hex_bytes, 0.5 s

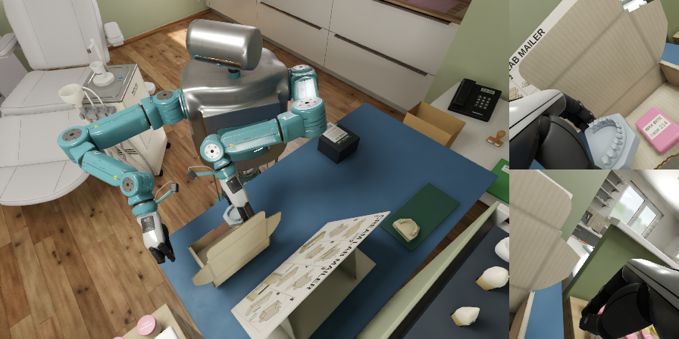R -276 757 316, 24 93 -29, 17 -34 -93, 0, tips 14 39 124, 18 50 125, 6 43 73. L -93 769 461, 0 100 1, -63 0 78, 66, tips 15 -5 125, 21 -86 126, 4 -87 125. Base. Camera 898, -5 77 63, 100 6 0

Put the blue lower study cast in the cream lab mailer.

800800800800800800FFF8008008008008008008008008008027EE8378008008007737F37FE7F8800800800800800800800800800
